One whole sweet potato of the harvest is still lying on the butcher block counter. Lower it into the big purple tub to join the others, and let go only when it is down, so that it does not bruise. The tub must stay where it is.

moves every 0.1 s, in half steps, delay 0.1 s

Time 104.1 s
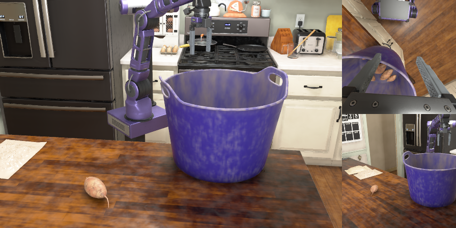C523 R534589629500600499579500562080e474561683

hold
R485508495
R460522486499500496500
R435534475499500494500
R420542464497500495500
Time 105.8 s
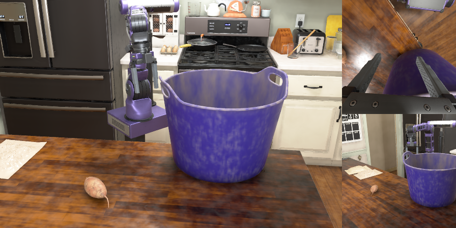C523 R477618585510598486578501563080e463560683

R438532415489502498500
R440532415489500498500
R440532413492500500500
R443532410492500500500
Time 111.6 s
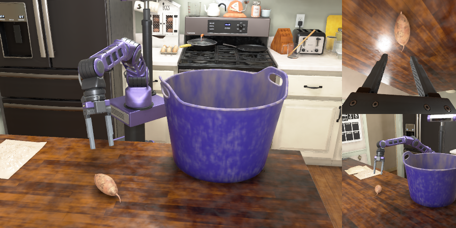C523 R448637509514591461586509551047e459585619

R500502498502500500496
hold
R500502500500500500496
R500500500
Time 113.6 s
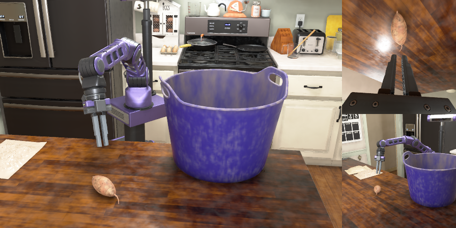C523 R448637509514591462586508550006e459584619

R500500500500500500497
R498504500500498500540
R491518506502490502540
R484532510506484501540
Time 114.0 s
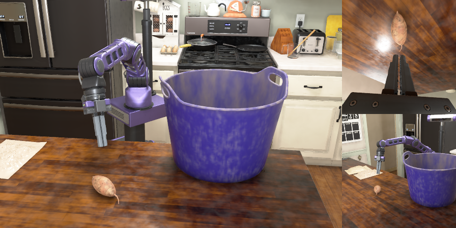C523 R448638510514591462585508552011e459584619

R478542513506480501540
R477544515506478501540
R479540515506478501533
R482536510504480499500
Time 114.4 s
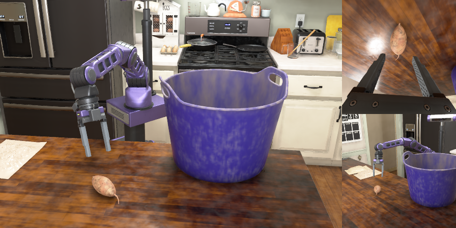C523 R443647513519593469576506564068e454588618

R486528509504484499500
R489520506504490499500
R495510503
hold
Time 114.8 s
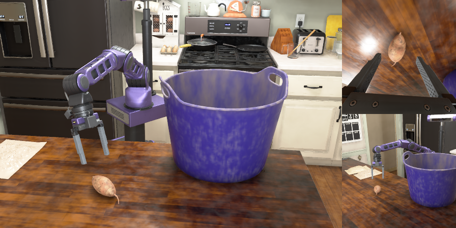C523 R440653514522594474569503572080e450592616

hold
hold
R509520484500506500496
R518540469500512500500
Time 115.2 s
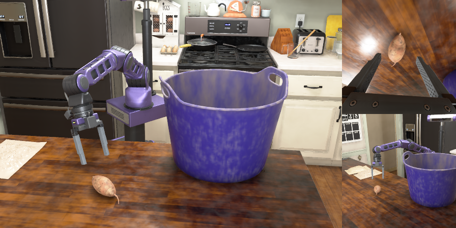C523 R440653514522594474570503571080e450592616

R521558465500516500500
R518562469498514500500
R515560474498510500500
R512554481500504500496
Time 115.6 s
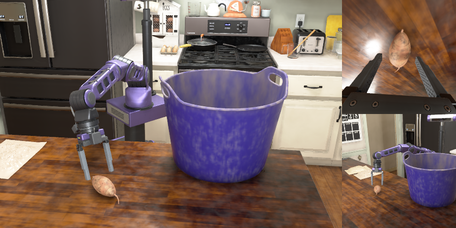C523 R445666507519594471577504564076e452601611

R510540488
R506530490500500500496
R503514495
R500506498
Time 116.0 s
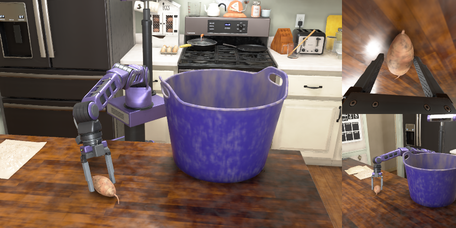C523 R447674504519594472577503563068e452608609

hold
R500500500500500500496
hold
R500498500500500500496
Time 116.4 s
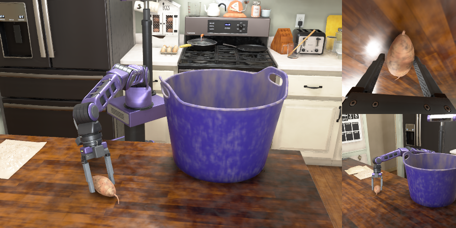C523 R446674504519594471577503563064e452609609

hold
R500500500500500500496
hold
R500500500500500500496
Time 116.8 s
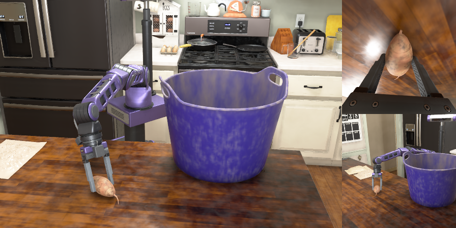C523 R446674504519594471577504563056e452609609

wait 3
R500472502500502500500
R501440506498504500500
R505410511498506500500
R510400518500510498500
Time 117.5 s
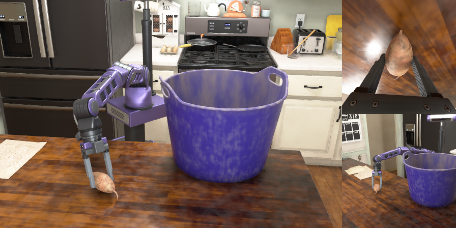C523 R446668505519594470578504562056e453605610

R513396522502514498500
R514396528502514500500
R517400529502514500500
R521400532503514497500
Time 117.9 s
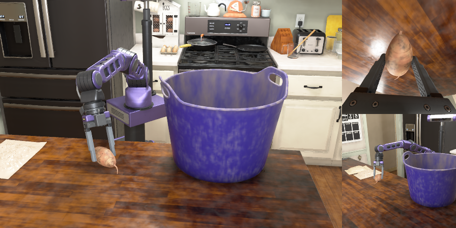C523 R449646509517594469584503555056e456592615

R522402534503514497500
R527404537502514498500
R533406540502514498500
R535408539503514497500e522468526
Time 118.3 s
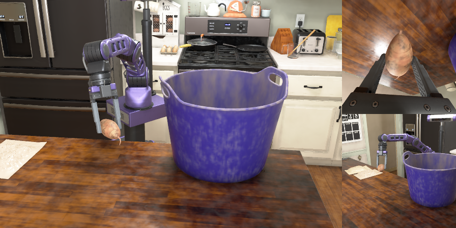C523 R454624517515594469589501545056e459581622

R538414541503514497500e524472525
R544414543503514495500e523470528
R547416547503514495500e521470528
R551422546503514495500e521472528
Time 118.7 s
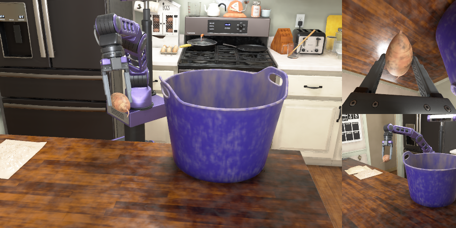C523 R463605526514594469594498535056e465574628

R560428548503514495500e523476528
R565432551503514495500
R570440550505514495500
R575446551505514495500
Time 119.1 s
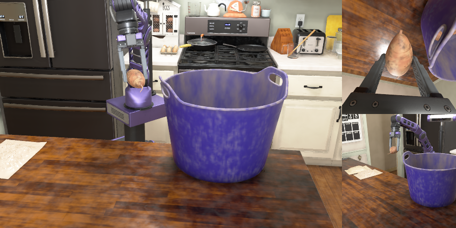C523 R476589536514594469597494524056e470568634

R581456550505514495500
R585464553505512495500
R589476550505512495500
R592484547507514492500
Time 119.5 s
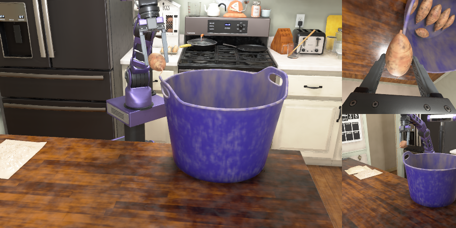C523 R493578547514595471598489514056e477564640

R596494546507514492500
R596504544507514494500
R595510542507512494500
R595518540507512494500
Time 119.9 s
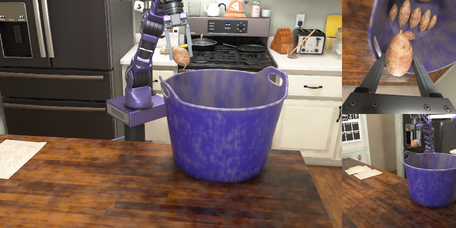C523 R514577557516595474599484502056e485562647

R594526537507514496500
R596532536507514496500
R593538531507514496500
R588540530505514497500
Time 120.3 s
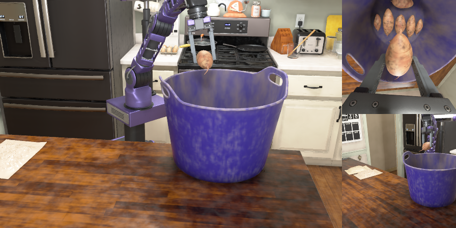C523 R535583565516596477598481491056e494562651

R581540525505512497500
R573536523506510499500
R557532516504510499500
R544526513502508500500
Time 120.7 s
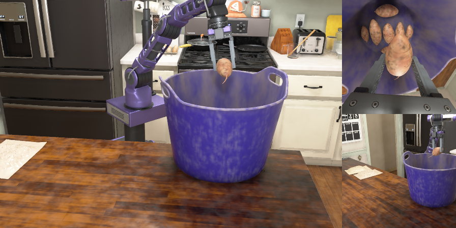C523 R553591571516597480596480481056e502566652

R524512507
hold
hold
hold
